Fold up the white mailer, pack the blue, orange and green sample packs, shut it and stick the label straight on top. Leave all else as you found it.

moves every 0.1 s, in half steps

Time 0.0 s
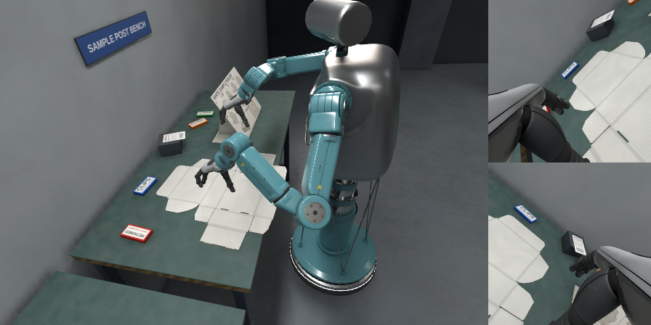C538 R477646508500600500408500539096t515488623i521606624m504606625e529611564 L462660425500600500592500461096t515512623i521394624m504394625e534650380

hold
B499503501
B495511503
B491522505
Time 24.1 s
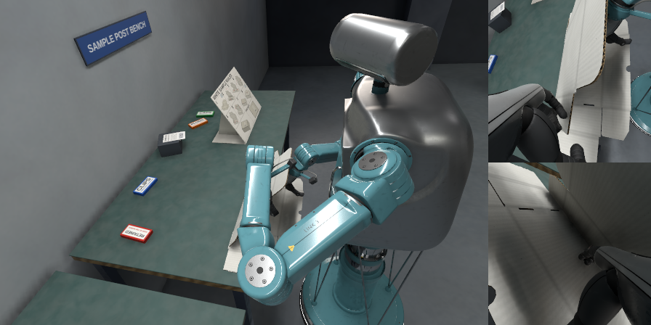C538 R519702443502600500401502490096t515463606i521630607m504632607e598674487 L504661389525589461549454426029t516484607i516423607m506457574e500625320

Rm497477510 L441468503504484501500
Rm497476510 L416460501504480504500
L410462495504478504500
L416474476504482504500
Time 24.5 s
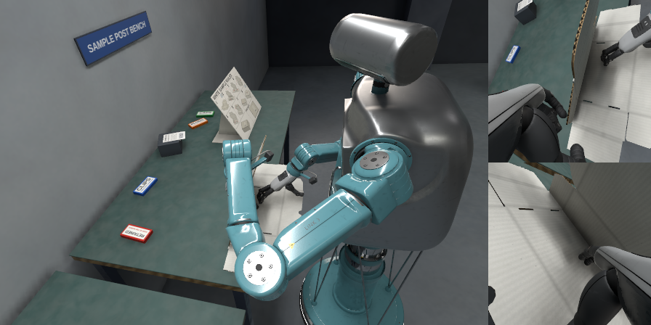C538 R519702443502600500401502490096t515463606i521630607m504631608e599674487 L487653389529591469560457433030t516484607i516422607m506457574e499621319

L428486452504486504500
Rm497476509 L455502436503496505500
L483514432503508508500
L501524445508522515500
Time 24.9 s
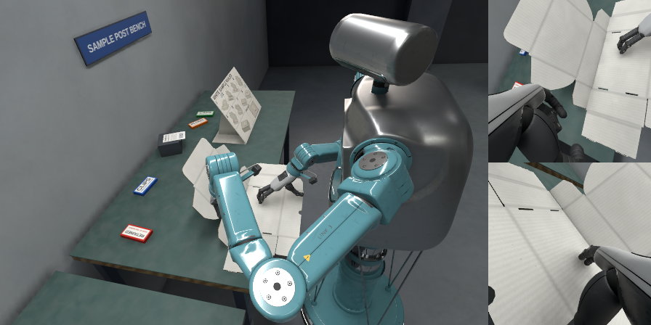C538 R519702443502600500401502490096t515463606i521630607m504631608e599674487 L479654375524593472562463431030t516484607i516422607m506457574e505618309

Rm497476509 L505532464513532522500
L507536477516538525500
L505536480517540526500
L505536480517540526500
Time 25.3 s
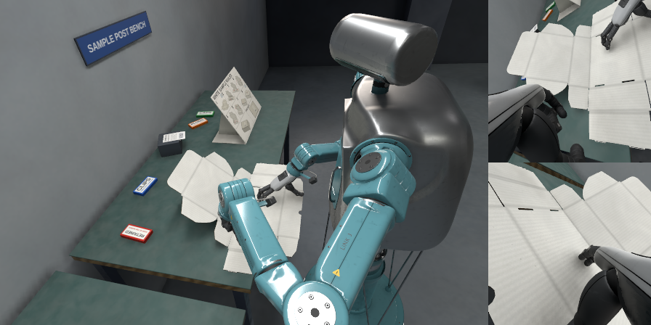C538 R519702443502600500401502490096t515463606i521630607m503630608e599674487 L479661370500598479545482413030t516484607i516422607m506457574e518615295

Rm498477510 L505538480517538526500
L501538490520538526500
L495538503524538524500
Rm499478509 L484538518528536522500
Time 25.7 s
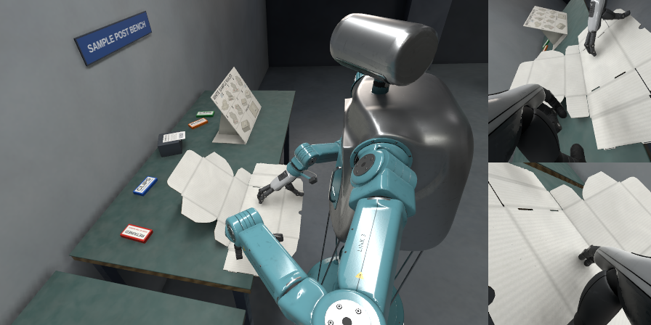C538 R519702443502600500401502490096t515463606i521630607m503629608e599674487 L478670370478598498520502402030t516484607i516422607m506457574e528610288

L478540531531534522500
L473540540531532522500
Rm498479509 L473540540530530521500
L471540541530532521500e493574523
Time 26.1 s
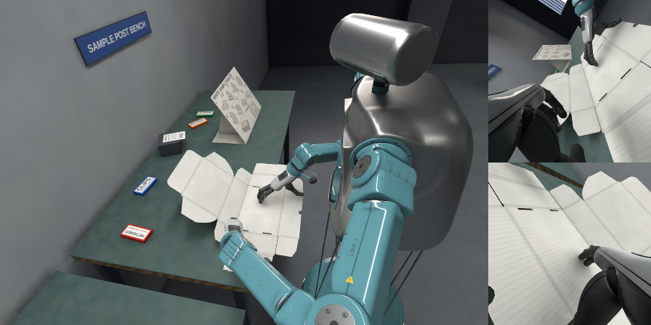C538 R519702443502600500400502490096t515463606i521630607m504629608e599674487 L472678379467591525495525403030t516484607i516422607m506457574e527616290

Rm498479509 L470540540531534522500e499596534
L470540540532534521500
Rm498480509 L470540540532532521500
L479530532525524517500
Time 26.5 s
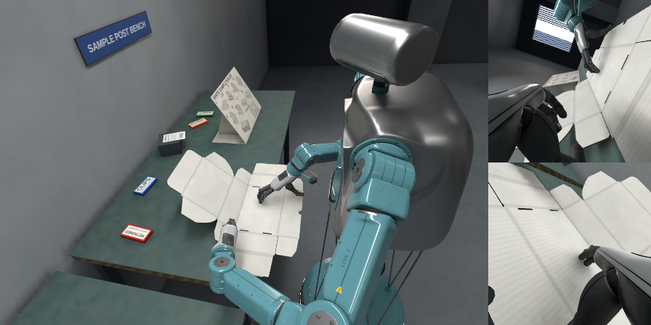C538 R519702443502600500400502490096t515463606i521630607m504630608e599674487 L467685387464578551471543414030t516484607i516422607m506457574e527637299

L490514518
L498502506502502504500
Rm499480509
hold
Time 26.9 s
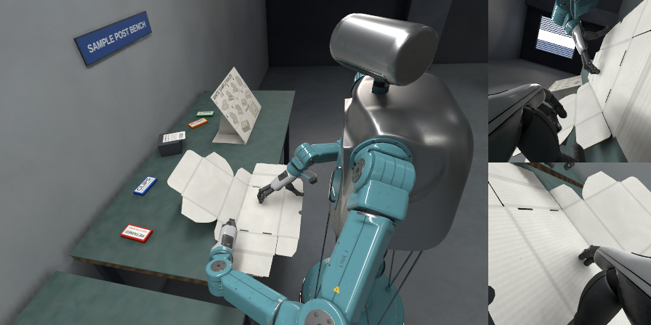C538 R519702443502600500400502490096t515463606i521630607m504630608e599674487 L465686389463574557465546418030t516484607i516422607m506457574e527642303

Rm499480509 L488514511503502500500
L475532528510506498500
L467540543513508498500
Rm498481509 L472538547510506498500
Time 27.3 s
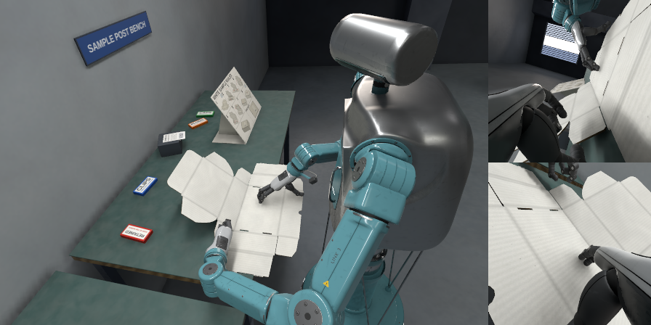C538 R519702443502600500400502491096t515463606i521630607m504630608e599674487 L461691394466571562463551422030t516484607i516422607m506457574e523649312

L486526546506504500500
Rm498481508 L501510544
L522490533494496500500
L545472521486492501500e514472448
